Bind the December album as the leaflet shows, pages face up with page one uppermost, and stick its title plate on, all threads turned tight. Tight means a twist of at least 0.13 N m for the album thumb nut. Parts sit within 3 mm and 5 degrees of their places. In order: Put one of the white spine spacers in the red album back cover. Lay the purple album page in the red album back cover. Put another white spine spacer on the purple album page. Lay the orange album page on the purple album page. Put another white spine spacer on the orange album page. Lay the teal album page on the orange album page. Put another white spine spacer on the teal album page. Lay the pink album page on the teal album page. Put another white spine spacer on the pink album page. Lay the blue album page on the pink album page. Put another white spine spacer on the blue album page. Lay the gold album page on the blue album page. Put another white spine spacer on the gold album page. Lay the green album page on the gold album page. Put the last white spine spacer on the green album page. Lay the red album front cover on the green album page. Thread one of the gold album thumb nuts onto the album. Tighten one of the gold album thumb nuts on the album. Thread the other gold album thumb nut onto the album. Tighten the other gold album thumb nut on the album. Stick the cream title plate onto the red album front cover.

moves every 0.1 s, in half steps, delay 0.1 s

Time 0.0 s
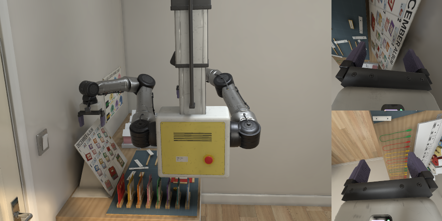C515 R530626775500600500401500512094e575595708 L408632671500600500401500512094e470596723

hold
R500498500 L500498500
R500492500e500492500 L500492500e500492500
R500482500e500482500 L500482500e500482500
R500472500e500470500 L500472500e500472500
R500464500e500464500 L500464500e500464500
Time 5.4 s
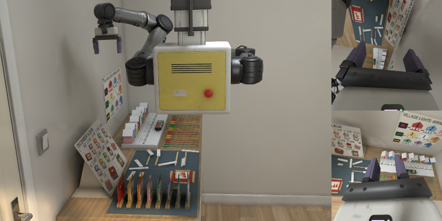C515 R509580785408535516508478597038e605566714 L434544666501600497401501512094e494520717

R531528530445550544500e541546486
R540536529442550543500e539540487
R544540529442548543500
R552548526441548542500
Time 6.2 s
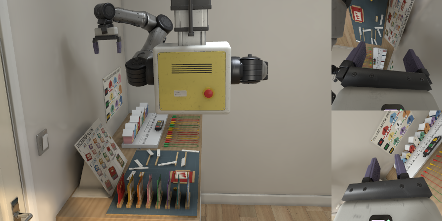C515 R528598796423514562553569549038e620580708 L434544666501600497401501512094e494520717

R572586497440550536500
R572590487439550534500
R573596480438550532500
R573600470438550532500
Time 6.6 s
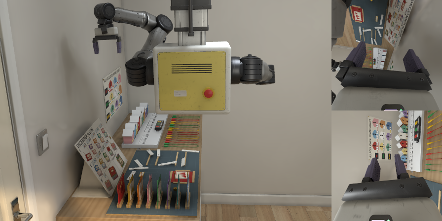C515 R543616795443528578539592496038e627584703 L434544666501600497401501512094e494520717

R573604459438552530500
R574606444439554527500
R572608434438554525500
R568602424437552521500
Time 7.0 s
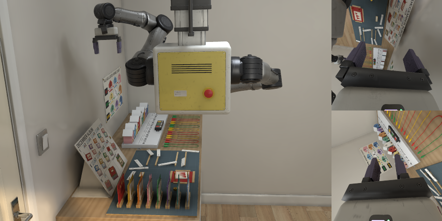C515 R558638785465553577508584446038e635591697 L434544666501600497401501512094e494520717

R564596415440550517500
R560590403442550513500
R556586394443550510500
R554576388443548507500
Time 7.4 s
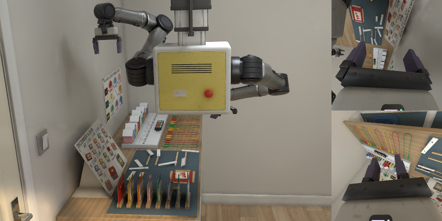C515 R571658766482579558473553420038e641596690 L434544666501600497401501512094e494520717

R554568383444548505500e529514467
R551560378445546499500e527510469
R546552374446546496500e526510470
R544540371446542494500e526510470
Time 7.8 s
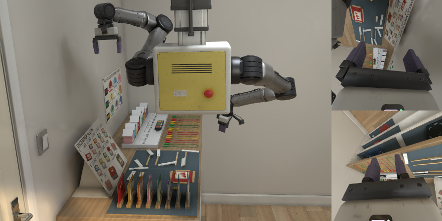C515 R582671742495596527444520419038e647599683 L434544666501600497401501512094e494520717

R541528377450538492500e524506471
R530518405461528491500
R519512436475518494500
R510506470489508498500
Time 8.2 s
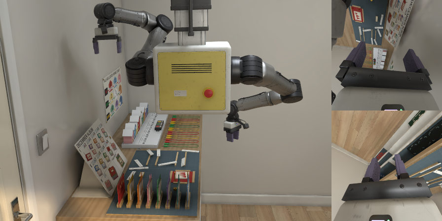C515 R590677719503600496426500433038e651600678 L434544666501600497401501512094e494520717

R504500491
R498498501
R498500501500500500500
hold
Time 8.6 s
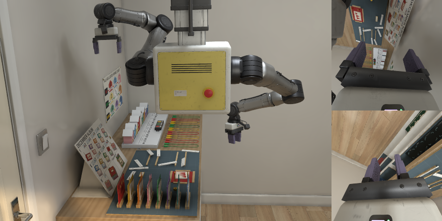C515 R590677716504600493425498434038e651600677 L434544666501600497401501512094e494520717

B500500505
B499500513
B498500524
R498500501 B496500534
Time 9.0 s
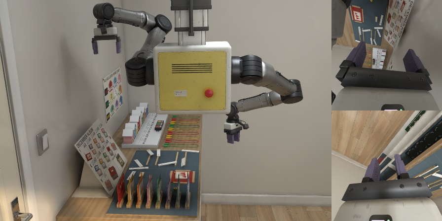C515 R587677718504600493427498432038e649600681 L433544663501600497400501508094e491520716

B495500544
B495500552
B494500560
B493501567
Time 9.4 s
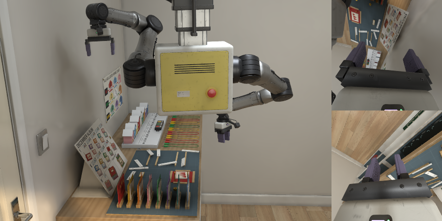C515 R572677724505600494437498422038e639600696 L427544647502600497400501494094e477520708

L500500500 B493502573
B492502577
B492502581
B491503584
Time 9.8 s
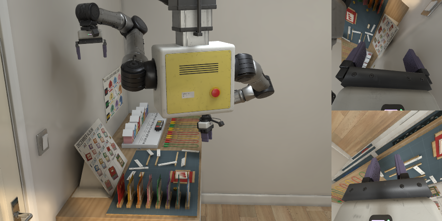C515 R547677728506600495456498410038e618600716 L423544621502600498404502472094e458520691

B492503585
B492504586
B492504584
B492505581
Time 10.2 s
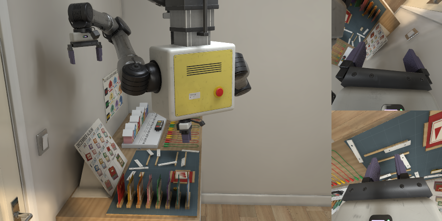C515 R518677726507600497479498402038e591600731 L423544592502600499414501450094e441520669

B494505577
B495505572
B495504566
B495504559
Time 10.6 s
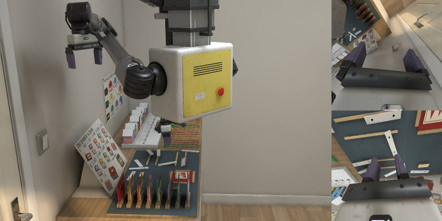C515 R494677719508600498500498400038e563600739 L429544568503600499426501433094e430520647

B497504552
B498504543
B498502533
B498502523
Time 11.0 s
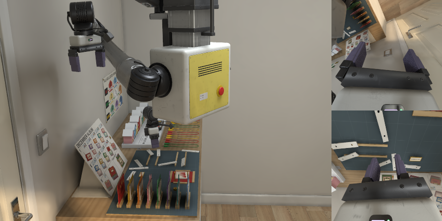C515 R479677712508600499513498401038e546600741 L435544554503600499435501424094e426520632

B499501513
hold
hold
hold
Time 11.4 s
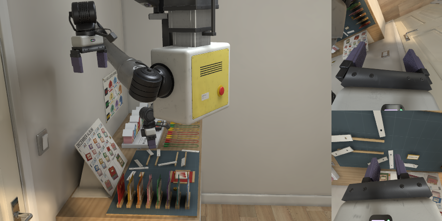C515 R477677710508600499515498401038e543600741 L436544552503600499437501422094e425520630

hold
hold
hold
R519512504
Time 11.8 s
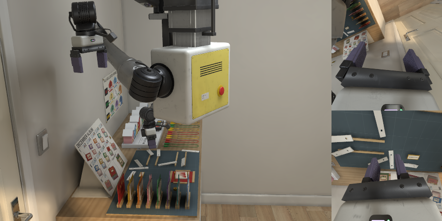C515 R477677710508600499515498401038e543600741 L436544552503600499437501422094e425520630

R541528509
R568546514
R578558519
R574562517500498500500
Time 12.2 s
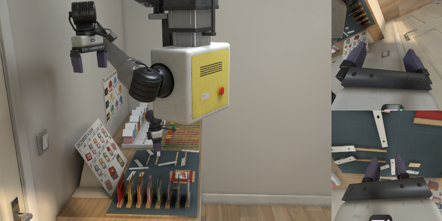C515 R489686713508600499515498401038e552602741 L436544552503600499437501422094e425520630

R558560513
R530546507
R511534502
R500516500
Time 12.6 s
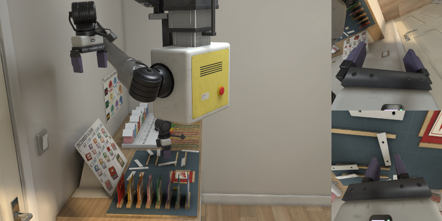C515 R497696715508600499516498401038e557605740 L436544552503600499437501422094e425520630

R500506500
hold
hold
R501520502499500498492
R502538503501500497500
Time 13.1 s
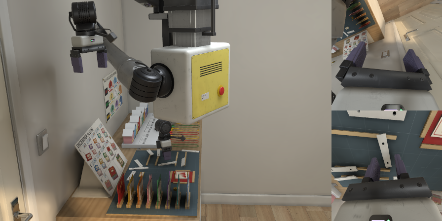C515 R497697715508600499516498401038e556606739 L436544552503600499437501422094e425520630

R501544502
R501534502
R501520502e491506496
R500510500
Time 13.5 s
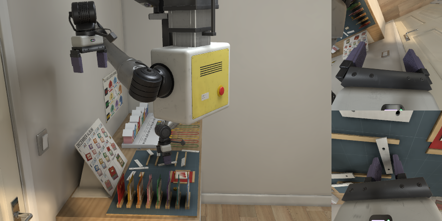C515 R497705716509600500516498401030e554609737 L436544552503600499437501422094e425520630

hold
hold
R503500501500500500470
hold
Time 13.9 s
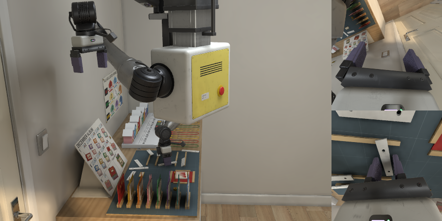C515 R497705715509600500516498401030e554609737 L436544552503600499437501422094e425520630

hold
hold
hold
hold
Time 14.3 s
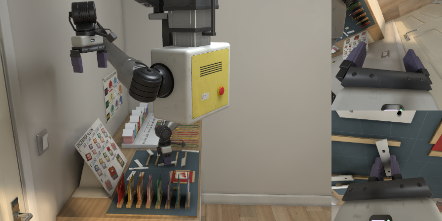C515 R497705716509600500516498401019e554609737 L436544552503600499437501422094e425520630

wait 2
R509476469501504502500
R518456434500510504500
R530450398500514504500
R537458379500518504500
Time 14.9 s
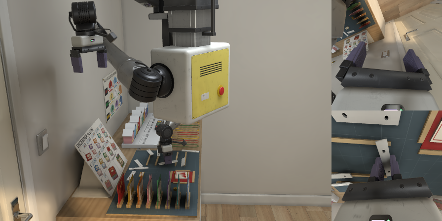C515 R500700707507600500512499401019e558609737 L436544552503600499437501422094e425520630

R542460367502520506500
R543462366500520507500e511534476
R541466370500518507500
R537476379500518504500
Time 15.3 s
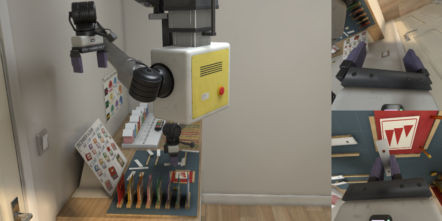C515 R508691680503600500498500400019e561616733 L436544551503600499437501422094e425520630

R531492403500514504500
R519506436499510503500
R510508470
hold
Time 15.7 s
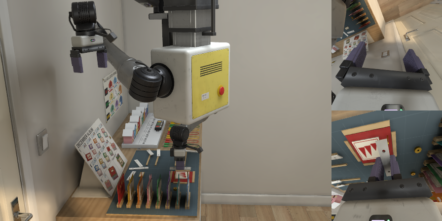C515 R514690663500600500489500401019e561624726 L436544551503600499437501422094e425520630

hold
hold
R500504500
R500508500501500502500
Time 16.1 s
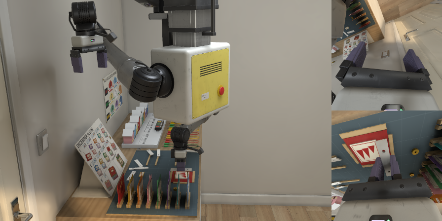C515 R514690662500600500489500401019e561624726 L436544552503600499437501422094e425520630

R502510499
R502510499
R500510500
R498514501
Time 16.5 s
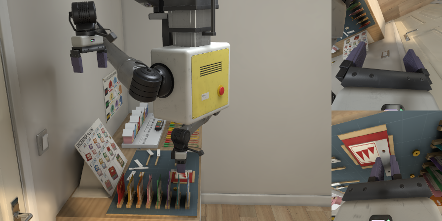C515 R514693662500600500489500401019e562625725 L436544552503600499437501422094e425520630

R500530500
R500546500e495510492
R502556499e494512490
R500552500
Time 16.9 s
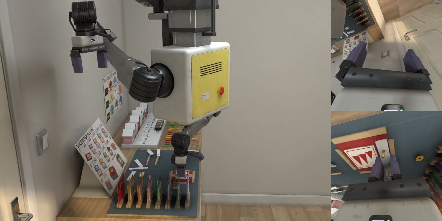C515 R514701662500600500489500401019e561627723 L436544552503600499437501422094e425520630

R500534500
hold
hold
hold
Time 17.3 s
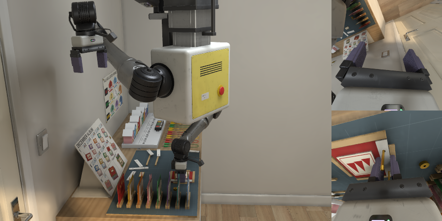C515 R514705662500600500489500401019e561628722 L436544552503600499437501422094e425520630

R500500500500500500510
R500500500500500500506
hold
hold
hold
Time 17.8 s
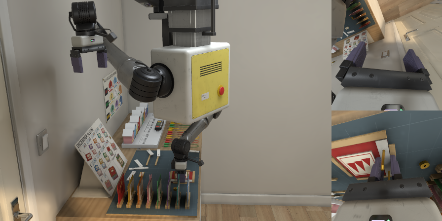C515 R514705662499600500489500401028e561628722 L436544552503600499437501422094e425520630

hold
R500496500
R500472500
R500444500500502500500
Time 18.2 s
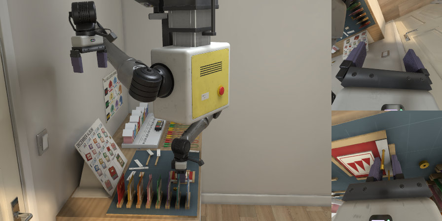C515 R514703662499600500489500401025e561627723 L436544551503600499437501422094e425520630

R497422495495512496500
R493416485486522490505
R488436474480536484500e491494508
R485462469476546480500e490504499
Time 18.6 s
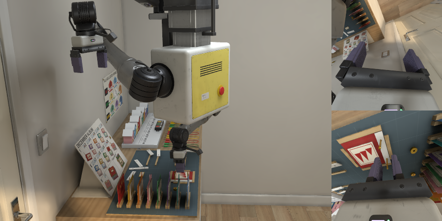C515 R513688660505600492474493404028e561625725 L436544552503600499437501422094e425520630

R485478465474552478500e496510490
R485480465472554478500e502510489
R482480464472552478500
R482480464472552478500
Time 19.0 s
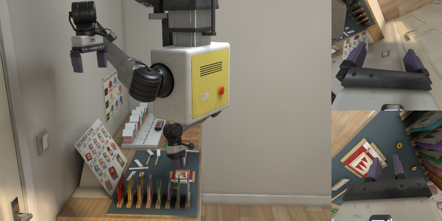C515 R510684653513594469439483423030e561627723 L436544552503600499437501422094e425520630

R482478464473552479500
R481478467473552479500
R479478466473552479500
R480480465473552479500
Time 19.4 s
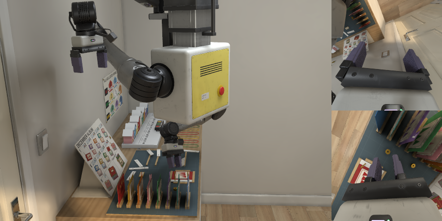C515 R506679645511584447413483454030e564630720 L436544552503600499437501422094e425520630

R480480465473552479500
R481484470473552479500
R483496473473550479500
R490508476476546480500
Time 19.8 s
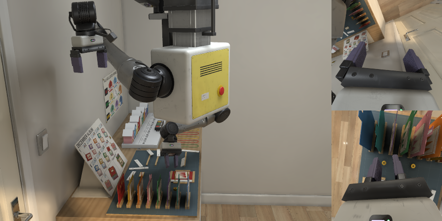C515 R502676639500571430401492492030e569633716 L436544552503600499437501422094e425520630

R494512483481536486500
R496512490487524491500
hold
R501502497499504498500
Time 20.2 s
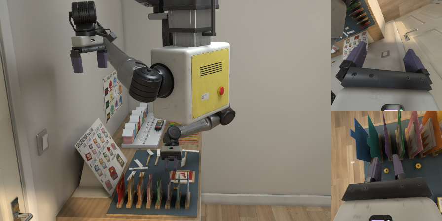C515 R501678636492564424401500511030e574634712 L436544552503600499437501422094e425520630

hold
R500500500
R499502498
R497512488
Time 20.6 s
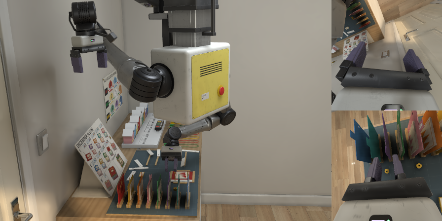C515 R501678636491564424401500511030e574634712 L436544552503600499437501422094e425520630

R497522473500500500492
R496532460
R496536455
R496532460
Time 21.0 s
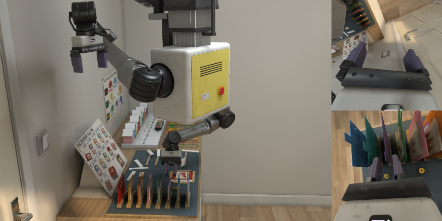C515 R500684629492564424401500511022e572639707 L436544552503600499437501422094e425520630

R498524471e488514484
R499512487e491506494
hold
R500500500
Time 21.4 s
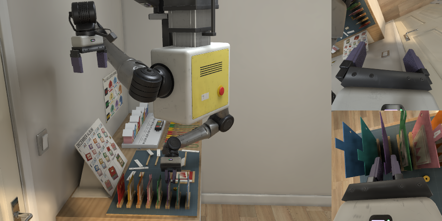C515 R500687625491564424401500511022e570641704 L436544552503600499437501422094e425520630

R500500500498500501478
R500500500
hold
hold
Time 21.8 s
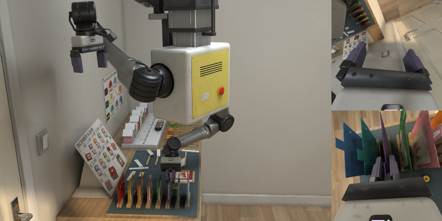C515 R500687625491564423401500511007e571641704 L436544552503600499437501422094e425520630

hold
hold
R502500499502500499500
hold
hold
